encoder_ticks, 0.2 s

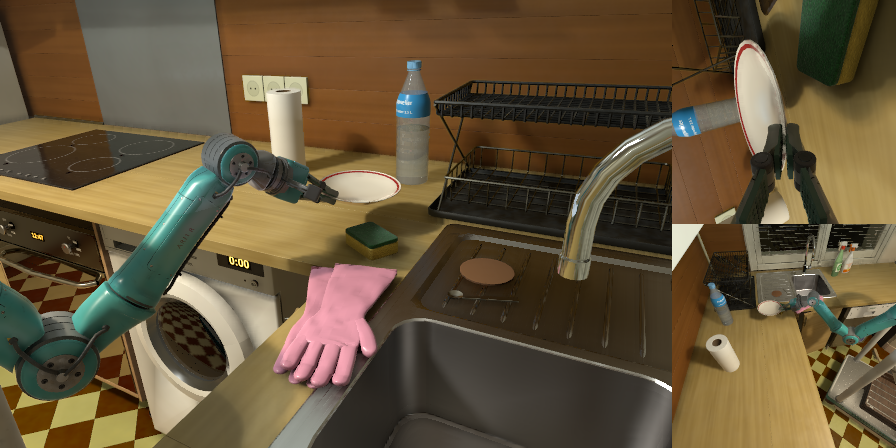R joints -18 24 109 5 -74 86, 993 251 93, 78 35 -51, -47 -21 -86, 2. Camera 773 -626 437, 23 88 -41, 96 -28 -4
1840,2327,3289,2110,1201,3021,2

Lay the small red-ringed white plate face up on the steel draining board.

1882,2348,3249,2107,1227,3021,0
